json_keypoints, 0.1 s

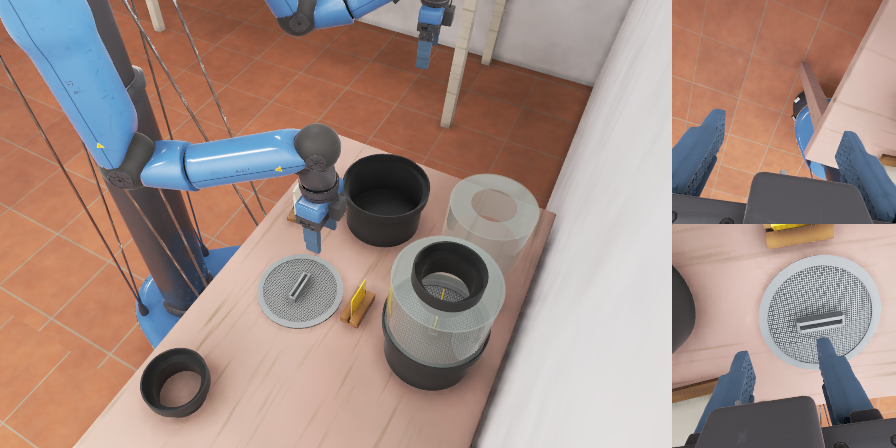R 405 -122 951, 0 0 -100, -14 -99 0, 53. L 477 418 1038, 0 0 -100, 0 -100 0, 94. Base. Camera 634 -689 1728, -21 60 -77, 94 33 0
{"right": {"points": [404.3, -122.7, 1071.3, 409.7, -86.1, 951.4, 399.4, -158.8, 951.2]}, "left": {"points": [477.2, 417.5, 1158.3, 477.3, 360.6, 1038.3, 477.3, 474.6, 1038.4]}, "base": [0.0, 0.0, 0.000]}

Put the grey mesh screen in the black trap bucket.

{"right": {"points": [398.5, -129.5, 1058.5, 406.7, -73.1, 938.6, 390.8, -185.4, 938.4]}, "left": {"points": [477.4, 417.5, 1158.2, 477.6, 360.6, 1038.2, 477.6, 474.6, 1038.3]}, "base": [-0.2, -0.1, 0.000]}
